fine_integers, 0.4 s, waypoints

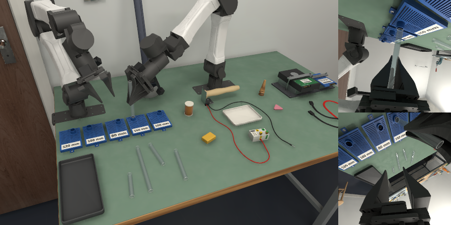R 220 -199 157, 46 31 -83, 4 93 37, 42. L 182 -116 94, 24 -83 -50, 96 27 1, 13. Camera 934 -261 618, -74 29 -60, 35 94 2
21972,-19928,15698,1699,26259,4921,4150,18170,-11571,9352,13242,17464,-7536,1264

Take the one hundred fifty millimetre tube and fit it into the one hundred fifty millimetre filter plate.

21968,-19926,15690,1696,26262,4920,4150,18064,-11602,9006,13241,17440,-7555,262
